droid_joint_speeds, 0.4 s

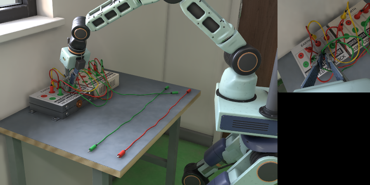R joints -16 43 -12 80 -14 42 56, 691 12 88, 30 -26 -92, -63 -78 1, 10. Torso joints 288. Base. Camera 200 1249 640, 15 -90 -40, -98 -18 3

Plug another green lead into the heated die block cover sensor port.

[0.00, 0.00, 0.00, 0.00, 0.00, 0.00, 0.00, 0.85, 0.001, 0.000, 0.000, 0.000]
